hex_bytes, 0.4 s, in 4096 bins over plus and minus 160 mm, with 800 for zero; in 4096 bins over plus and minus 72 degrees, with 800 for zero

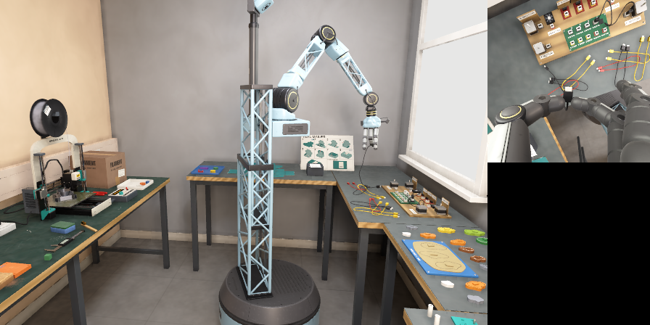R 797 332 2032, 11 99 -6, -51 1 -86, 9, tips 0 -18 159, 30 94 176, 0 14 161, -30 107 171. Base. Camera 635, 0 21 98, 100 0 0

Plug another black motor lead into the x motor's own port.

76F7E07938017FC7FFFFF8007B98298007F080D80087284C800800800800800800
